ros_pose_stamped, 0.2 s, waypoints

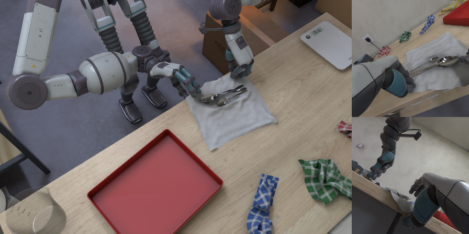R 574 -55 853, 88 13 -46, 46 5 89, 75, tips 21 10 153, 30 106 155, 5 106 154. L 610 125 877, 0 -1 -100, -100 -9 0, 0, tips 19 -51 153, 31 -57 153, 7 -64 155. Base. Camera 1067 -472 1790, -41 29 -87, 58 81 0
right_pose: {position: {x: 0.5739, y: -0.0554, z: 0.8534}, orientation: {x: 0.564, y: 0.644, z: 0.394, w: 0.336}}
right_gripper: {position: 0.0753}
right_thumb: {thumb_x: 0.0210, thumb_y: 0.0103, thumb_z: 0.1529}
right_index: {index_x: 0.0297, index_y: 0.1059, index_z: 0.1547}
right_middle: {middle_x: 0.0054, middle_y: 0.1062, middle_z: 0.1540}
left_pose: {position: {x: 0.6100, y: 0.1252, z: 0.8767}, orientation: {x: 0.739, y: -0.674, z: 0.003, w: 0.001}}
left_gripper: {position: 0.0000}
left_thumb: {thumb_x: 0.0186, thumb_y: -0.0511, thumb_z: 0.1528}
left_index: {index_x: 0.0308, index_y: -0.0574, index_z: 0.1532}
left_middle: {middle_x: 0.0070, middle_y: -0.0637, middle_z: 0.1552}
base: {forward: 0.0000, left: 0.0000, turn_left: 0.000}

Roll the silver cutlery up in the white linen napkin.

right_pose: {position: {x: 0.5794, y: -0.0540, z: 0.8534}, orientation: {x: 0.563, y: 0.644, z: 0.394, w: 0.336}}
right_gripper: {position: 0.0756}
right_thumb: {thumb_x: 0.0211, thumb_y: 0.0101, thumb_z: 0.1529}
right_index: {index_x: 0.0296, index_y: 0.1060, index_z: 0.1547}
right_middle: {middle_x: 0.0054, middle_y: 0.1063, middle_z: 0.1541}
left_pose: {position: {x: 0.6100, y: 0.1252, z: 0.8766}, orientation: {x: 0.739, y: -0.674, z: 0.003, w: 0.001}}
left_thumb: {thumb_x: 0.0254, thumb_y: -0.0844, thumb_z: 0.1377}
left_index: {index_x: 0.0278, index_y: -0.0382, index_z: 0.1437}
left_middle: {middle_x: 0.0066, middle_y: -0.0506, middle_z: 0.1488}
base: {forward: 0.0001, left: 0.0000, turn_left: 0.000}
